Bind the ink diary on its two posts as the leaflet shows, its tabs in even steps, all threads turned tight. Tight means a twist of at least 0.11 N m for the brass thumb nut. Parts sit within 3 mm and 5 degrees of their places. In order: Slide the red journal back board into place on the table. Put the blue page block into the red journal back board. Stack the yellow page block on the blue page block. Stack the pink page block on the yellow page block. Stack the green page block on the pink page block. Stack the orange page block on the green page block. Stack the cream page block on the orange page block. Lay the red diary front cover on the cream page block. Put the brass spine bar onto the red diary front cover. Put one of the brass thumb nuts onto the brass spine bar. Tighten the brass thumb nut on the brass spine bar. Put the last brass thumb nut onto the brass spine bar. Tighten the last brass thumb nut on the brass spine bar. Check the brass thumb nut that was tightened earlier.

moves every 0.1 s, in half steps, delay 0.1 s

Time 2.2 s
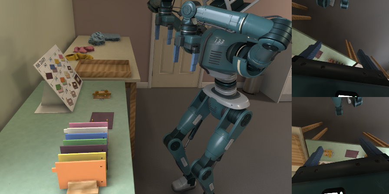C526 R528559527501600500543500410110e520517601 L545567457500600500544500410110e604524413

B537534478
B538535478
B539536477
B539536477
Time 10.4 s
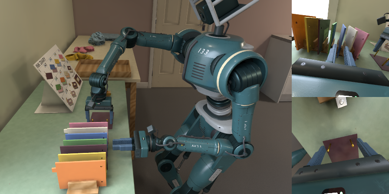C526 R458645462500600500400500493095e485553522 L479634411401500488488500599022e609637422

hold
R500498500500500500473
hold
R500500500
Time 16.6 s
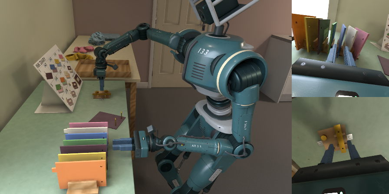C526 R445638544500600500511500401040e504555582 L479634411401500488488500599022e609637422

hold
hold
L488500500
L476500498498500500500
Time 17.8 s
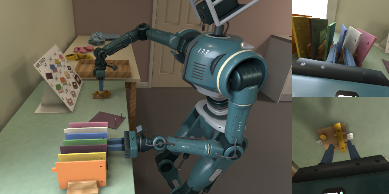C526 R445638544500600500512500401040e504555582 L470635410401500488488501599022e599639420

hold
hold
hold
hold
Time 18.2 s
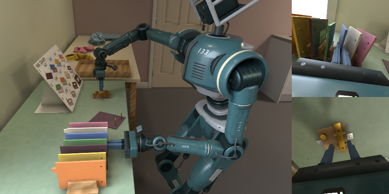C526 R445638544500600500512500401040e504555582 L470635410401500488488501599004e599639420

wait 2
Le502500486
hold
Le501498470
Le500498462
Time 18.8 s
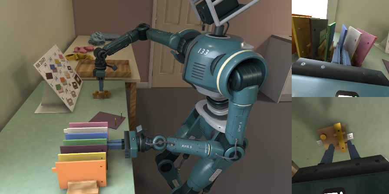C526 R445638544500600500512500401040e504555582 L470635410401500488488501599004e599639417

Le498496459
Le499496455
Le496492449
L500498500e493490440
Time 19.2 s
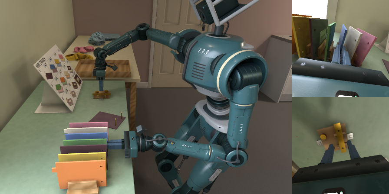C526 R445638544500600500512500401040e504555582 L470635410401501488488501599004e598638410

Le488486435
Le485482431
L500500502e479476430
Le475472429
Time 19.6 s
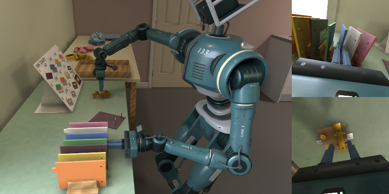C526 R445638544500600500512500401040e504555582 L470635410401501488488501599004e595634392

L500500502e471470431
L500500502500502500500e468466434
Le465462440
L499500504e462462445
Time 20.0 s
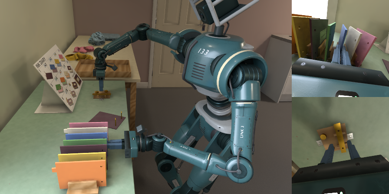C526 R445638544500600500512500401040e504555582 L470635410401501488488502599004e588626378

Le459462451
Le459460455
L501490504e469466467
L503478505e487478480
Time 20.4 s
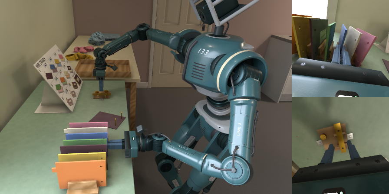C526 R445638544500600500512500401040e504555582 L470635410401501487487502599004e580619369

R500500500 L505454505
L510430504
L512410504
L514404504502502500500
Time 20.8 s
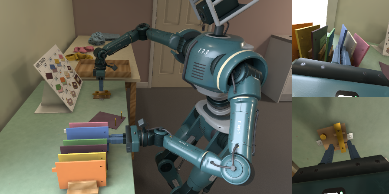C526 R445638544500600500512500401040e504555582 L471626410401501488488502599004e579615366

L515412506506504501500
L516424513514504502500
L512448526524506504500
L508472542530508505500
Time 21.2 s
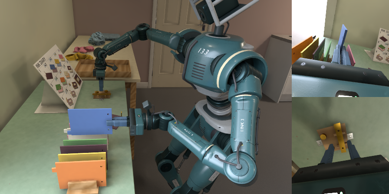C526 R445638544500600500512500401040e504555582 L474607412401501490490496599004e578610362

L504490553534510503500
L501496557536510504500
L501500557536510502500
L501506555536510502500
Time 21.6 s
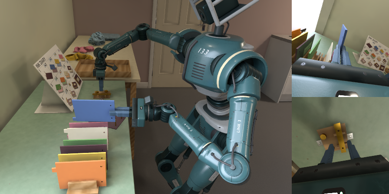C526 R445638544500600500512500401040e504555582 L475603424400500498498468595004e576617369

L502514553536510500500
L500520551535510499500e499526532
L500526549535510499500
L502528549535510497500
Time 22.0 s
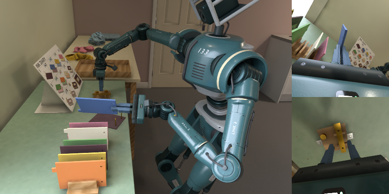C526 R445638544500600500512500401040e504555582 L475607435400500505504444583004e576623377

L502530549535510497500
L500530549535510497500
L500528549537510496500
L502528549535510495500
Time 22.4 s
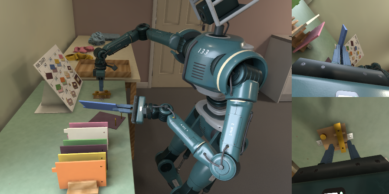C526 R445638544500600500512500401040e504555582 L476613445401500512508426567004e578628383

L502530549535510495500
L500530549535510493500
L500528549535510493500
L503528547533510493500
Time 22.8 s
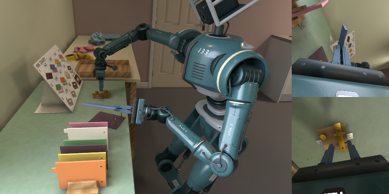C526 R445638544500600500512500401040e504555582 L476620457402500520508409541004e582634395

L502530549533510493500
L500530549536510492500
L501530547534510491500
L501530543530510491500
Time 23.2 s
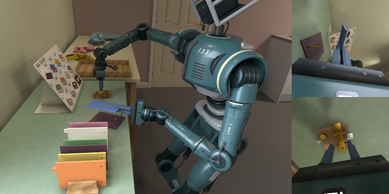C526 R445638544500600500512500401040e504555582 L476626467404500527504401515004e585637405

L503530533523508494500
L501530520515504496500e510504524
L500526510507502497500e501502506
L499516504e496500497
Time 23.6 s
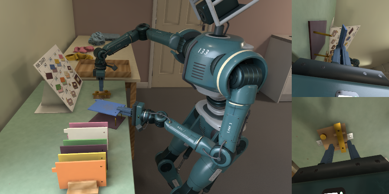C526 R445638544500600500512500401040e504555582 L477632473405500531500400501004e588638411

L500508500e497498495
L500502500e498498498
hold
hold
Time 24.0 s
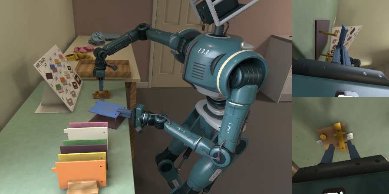C526 R445638544500600500512500401040e504555582 L477635474405500532500400500004e587638410

hold
L500502500
L498504498
L498506498
L498508500
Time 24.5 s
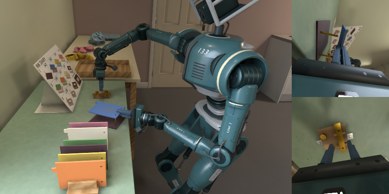C526 R445638544500600500512500401040e504555582 L477636474405501532500400500004e587638410

L500510500
L500510500498500500500
L500510500e497500495
L500510500e495500491
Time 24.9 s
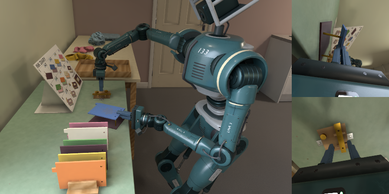C526 R445638544500600500512500401040e504555582 L476638474405501532499400501004e587638411

L500510500e497500495
L500510500
L498514500
L498510500
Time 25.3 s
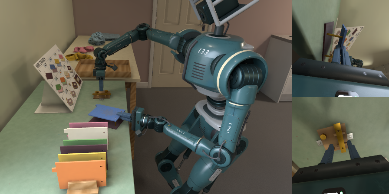C526 R445638544500600500512500401040e504555582 L476640474405501532499400501004e587638411

L500508500
L500510500e497498495
Le495498491
L500512500
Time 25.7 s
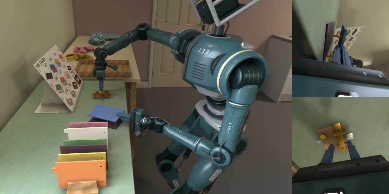C526 R445638544500600500512500401040e504555582 L476640474405500532500400500004e587638411

hold
hold
L503508496
L503504496
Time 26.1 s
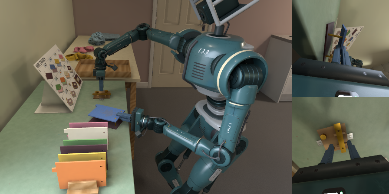C526 R445638544500600500512500401040e504555582 L476640474405500532500400500004e587638410

L505504497
L502496502
L501498504
L499498504
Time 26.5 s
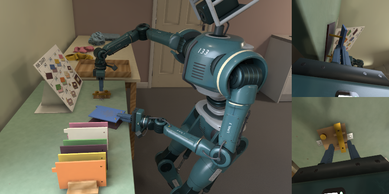C526 R445638544500600500512500401040e504555582 L477641474405501532499400501004e587638410

L497498504
hold
L496500501
L496500499
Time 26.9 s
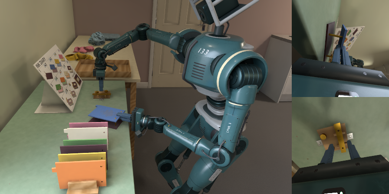C526 R445638544500600500512500401040e504555582 L476641474405501532499400501004e587638410

L497500495
hold
L501500496
L503498496
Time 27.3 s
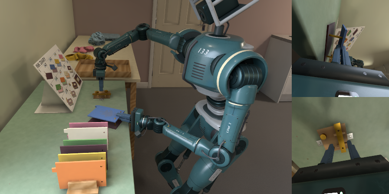C526 R445638544500600500512500401040e504555582 L476641473405501532499400501004e587638410

L504498499
L502500502
L502504502
L500506502
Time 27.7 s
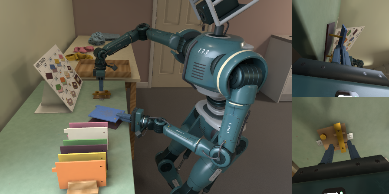C526 R445638544500600500512500401040e504555582 L476641474405501532499400501004e587638410

L500504500
L500502500
L500500500
hold
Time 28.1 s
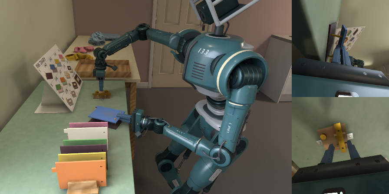C526 R445638544500600500512500401040e504555582 L476642474405501532499400501004e587638410

L500500500
L500506500
L500514500
L500518500
L500518500500500500510
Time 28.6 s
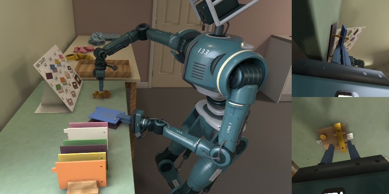C526 R445638544500600500512500401040e504555582 L476644474405501532499400501004e588638411

L500512500500500500509
hold
hold
hold
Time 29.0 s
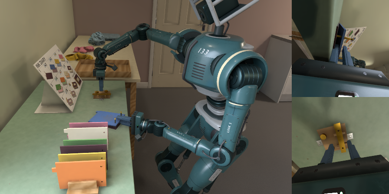C526 R445638544500600500512500401040e504555582 L476646474405501532499400501013e588638411

L506502499
L513500496e505498483
L526496488498500502500
L534488477493498503509
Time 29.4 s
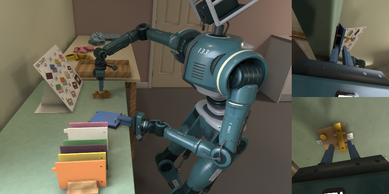C526 R445638544500600500512500401040e504555582 L479646472405501532499400502013e589638408

L532472467485494506500
L525460455474492508500
L521458447468492509500
L514462439466490509500
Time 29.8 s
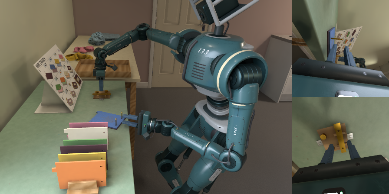C526 R445638544500600500512500401040e504555582 L485638463404501527504402519022e595636401

L507476432466490509500
L502488423464490508500e505480442
L501496419464488508500e507476442
L499500419464488508500
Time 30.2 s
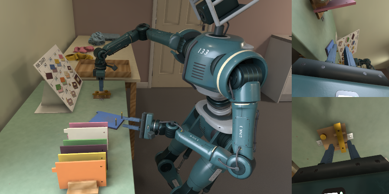C526 R445638544500600500512500401040e504555582 L486635447402501519508411545022e597632388

L499500419465490507500
L499500419465490507500
L499500419465490507500
L501502419463490504500
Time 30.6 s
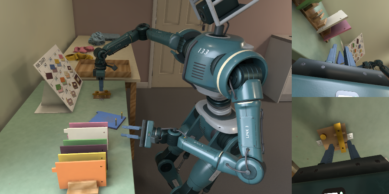C526 R445638544500600500512500401040e504555582 L486635429401500512508427568022e600626378

L501502417463488502500
L501502417465488503500
L499500417465488503500
L498502421463490502500
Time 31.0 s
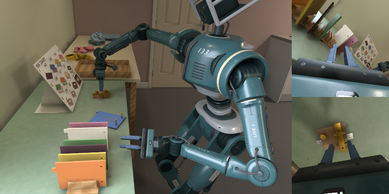C526 R445638544500600500512500401040e504555582 L486635414400500505504445583022e602621371

L498500423464490500500
L497500427464488500500
L494500434464488500500e496476475
L491502444464490498500
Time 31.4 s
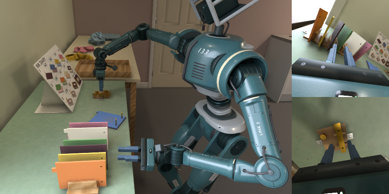C526 R445638544500600500512500401040e504555582 L485634396400500496496474596022e603613363

L490502450466490497500
L491500454468490497500
L493500467476492498500
L496500477484494499500
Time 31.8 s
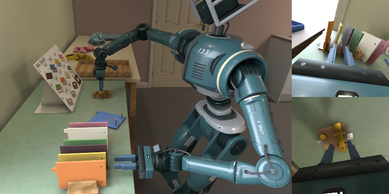C526 R445638544500600500512500401040e504555582 L484635387401500490490495599022e602611361

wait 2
L500500500
hold
L498500500
L488500498498500498500
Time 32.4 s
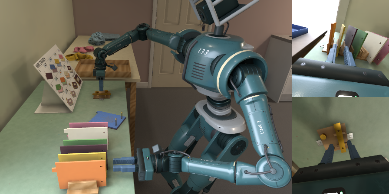C526 R445638544500600500512500401040e504555582 L483635385401500488488500599022e601610361

L476498496
L464498494498500498500
L459500493
L464500496
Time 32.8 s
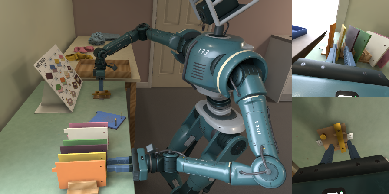C526 R445638544500600500512500401040e504555582 L476634383401501488488501599022e597612362

L476500498
L488500498
hold
hold
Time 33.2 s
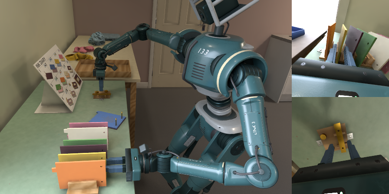C526 R445638544500600500512500401040e504555582 L473634383401501488488501599022e594614363

L500500500500500500478
hold
hold
hold
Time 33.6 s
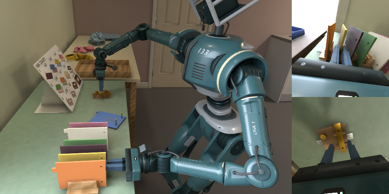C526 R445638544500600500512500401040e504555582 L473634383401501488488501599005e594614363

hold
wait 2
Le492486489
Le483476479
L500500500e481472477
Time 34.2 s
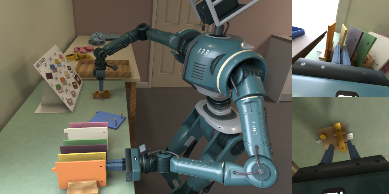C526 R445638544500600500512500401040e504555582 L473634383401501488488501599004e593613362

Le481474479
L500496500e483474481
L502484500e492478485
L504466501
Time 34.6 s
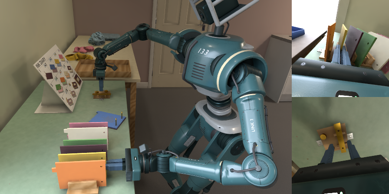C526 R445638544500600500512500401040e504555582 L473634383401501488488501599004e589606357

L508442501
L510418502
L512406502
L514406504500502500500
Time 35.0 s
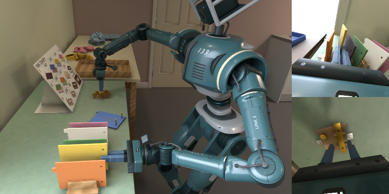C526 R445638544500600500512500401040e504555582 L475620383401501488488501599004e591598352

L515412510506504501500
L514426525516504503500
L511450544526506504500
L504474561532508505500
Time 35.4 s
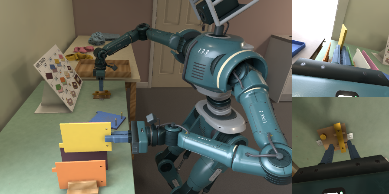C526 R445638544500600500512500401040e504555582 L478602387400501490490493599004e592592349

L500492575534510503500
L499498581536510502500
L499498581536510502500e467544527
L499500581536510502500
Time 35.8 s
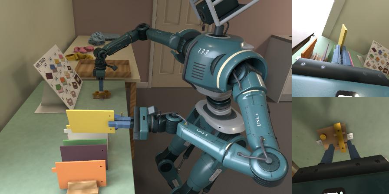C526 R445638544500600500512500401040e504555582 L478600403400501497497467594004e586601354

L497500581536512502500
L497504581536512500500
L498510577537510498500
L501520573537510498500
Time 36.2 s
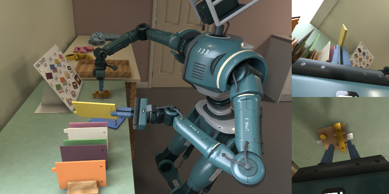C526 R445638544500600500512500401040e504555582 L477601421400500505504442582004e580612363

L499530571535510497500
L499538571535510497500
L499540569535510497500
L500540567535510495500
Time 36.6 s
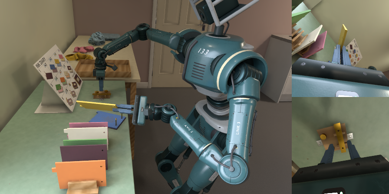C526 R445638544500600500512500401040e504555582 L477607434401500512507425565004e579621372

L498540566535510493500
L497542568537512494500
L500542567535512493500
L500542567535510493500e509528558
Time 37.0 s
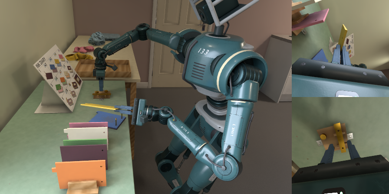C526 R445638544500600500512500401040e504555582 L477617451402500521508408539004e581631388

L499540569536510492500e508526562
L500540567534510491500e514524565
L498540561532510491500e516520563
L499540555528508492500e517516559
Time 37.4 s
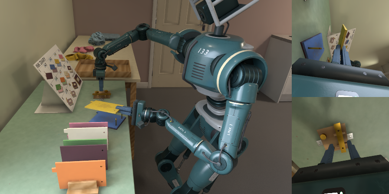C526 R445638544500600500512500401040e504555582 L477627466404500528504401513004e584636402

L500538538519506495500
L500532522511504498500
L501524508504502499500
L500516502
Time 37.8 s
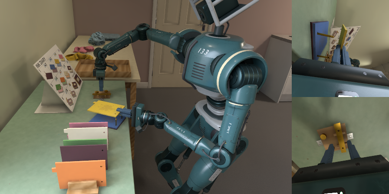C526 R445638544500600500512500401040e504555582 L477634473405499532501400501004e587638409

L498506500500500500500
hold
hold
hold
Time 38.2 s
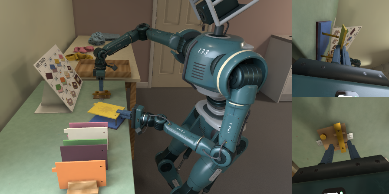C526 R445638544500600500512500401040e504555582 L476636473405500532500400500004e588638411

hold
L502502498
L504506499
L504508499498500498500
L502508500
